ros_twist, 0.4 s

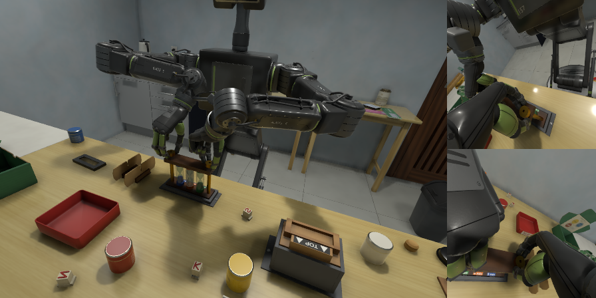R 425 -64 132, 0 0 -100, 93 -38 0, 25, tips 15 27 124, 24 66 125, 7 67 125, -10 41 65, -22 39 59. L 429 68 135, -1 -1 -100, 62 78 -1, 27, tips 15 -26 124, 24 -69 125, 6 -67 125, -10 -40 65, -22 -39 59. Base. Camera 913 278 466, -83 -29 -48, -37 93 7

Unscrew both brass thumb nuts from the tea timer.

right_twist: {linear: {x: -0.001, y: 0.000, z: 0.002}, angular: {x: 0.00, y: -0.02, z: -0.30}}
right_gripper: {position: 0.026}
right_thumb: {thumb_x: -0.001, thumb_y: -0.015, thumb_z: 0.002}
right_index: {index_x: 0.002, index_y: 0.008, index_z: 0.002}
right_middle: {middle_x: 0.000, middle_y: 0.008, middle_z: 0.002}
right_ring: {ring_x: 0.000, ring_y: -0.003, ring_z: 0.002}
right_little: {little_x: 0.000, little_y: 0.000, little_z: 0.005}
left_twist: {linear: {x: -0.002, y: 0.001, z: 0.002}, angular: {x: 0.00, y: 0.00, z: -0.31}}
left_gripper: {position: 0.025}
left_thumb: {thumb_x: 0.000, thumb_y: 0.012, thumb_z: 0.004}
left_index: {index_x: 0.000, index_y: -0.001, index_z: 0.001}
left_middle: {middle_x: 0.002, middle_y: -0.006, middle_z: 0.001}
left_ring: {ring_x: 0.000, ring_y: 0.000, ring_z: 0.005}
left_little: {little_x: 0.002, little_y: 0.001, little_z: 0.005}
cmd_vel: {linear: {x: 0.000, y: 0.000}, angular: {z: 0.000}}
